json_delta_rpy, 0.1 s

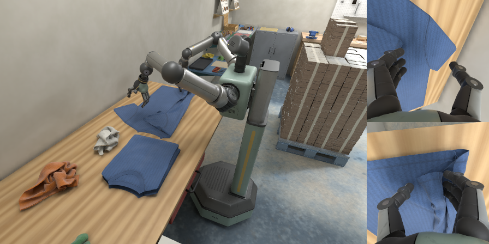R 482 -217 887, -9 -1 -100, -100 2 9, 62, tips 0 -40 145, 23 40 147, 0 40 147, -23 40 147. L 626 258 994, 37 0 -93, 93 8 37, 95, tips 0 57 145, 23 -56 146, 0 -56 146, -23 -56 147. Base. Camera -97 1263 1635, 31 -77 -55, -92 -39 3

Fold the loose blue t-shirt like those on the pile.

{"right": {"position": {"x": -0.6, "y": 0.1, "z": 0.3}, "grip": 0.42, "thumb": {"thumb_x": 0.0, "thumb_y": 1.7, "thumb_z": 0.1}}}
